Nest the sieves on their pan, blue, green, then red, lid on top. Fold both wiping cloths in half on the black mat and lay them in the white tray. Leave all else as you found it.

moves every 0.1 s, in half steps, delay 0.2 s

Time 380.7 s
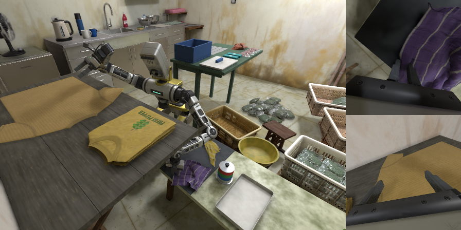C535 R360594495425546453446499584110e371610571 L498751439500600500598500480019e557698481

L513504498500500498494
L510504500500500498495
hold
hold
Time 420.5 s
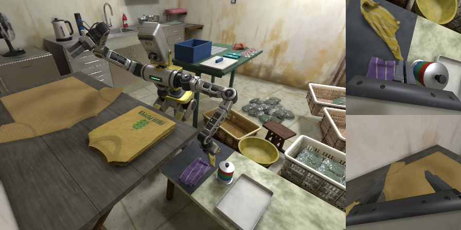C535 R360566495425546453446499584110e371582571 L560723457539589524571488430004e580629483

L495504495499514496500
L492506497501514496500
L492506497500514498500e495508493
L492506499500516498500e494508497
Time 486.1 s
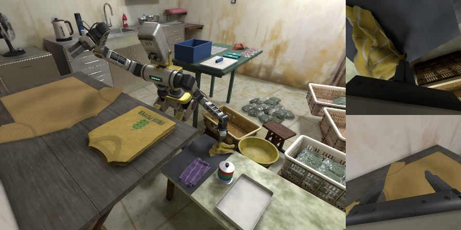C535 R360566495425546453446499584110e371582571 L586747514500600500502500600003e548678573

L472494521500490500500e497472530
L483496513e499482516
hold
hold
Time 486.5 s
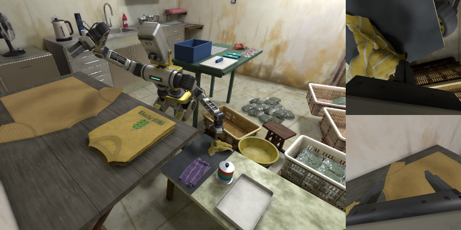C535 R360566495425546453446499584110e371582571 L580745519500600500495500600003e546672580

hold
hold
L489500502506494503500
L477498506511486508500
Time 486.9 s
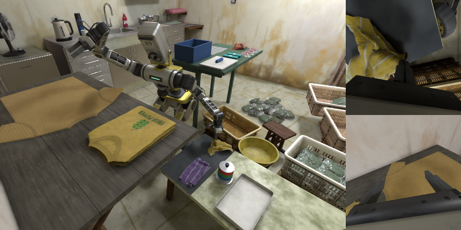C535 R360566495425546453446499584110e371582571 L579745520500600500494500600003e546671581

L466498506516480511500
L458498505522474512500
L453498501522472514500
L449498499519472516500e508516481
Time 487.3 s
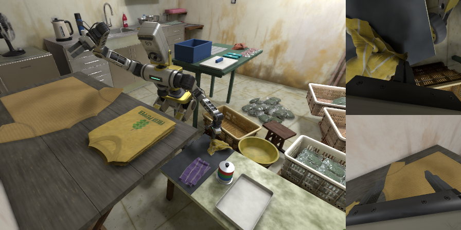C535 R360566495425546453446499584110e371582571 L574744521494599509483490598003e546673579

L446500494519470516500e515510483
L447500490518470513500e508516479
L444500486516468513500e498520479
L443500479514466513500e499516482
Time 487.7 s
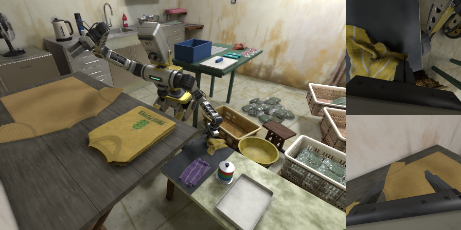C535 R360566495425546453446499584110e371582571 L563744520479596521464472589003e547677575

L440502475511466506500e497514483
L436504470510464502500e496510487
L437506466509464498500e502508490
L442508463505466495500e496512487
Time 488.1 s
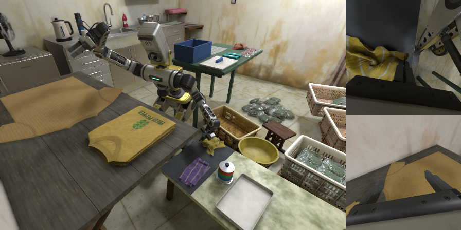C535 R360566495425546453446499584110e371582571 L550744516468592524445462574003e547681571

L448510464505470495500e493514484
L453510467505474495500e497512481
L457510468505476495500e504512480
L459510466505478497500e502514478
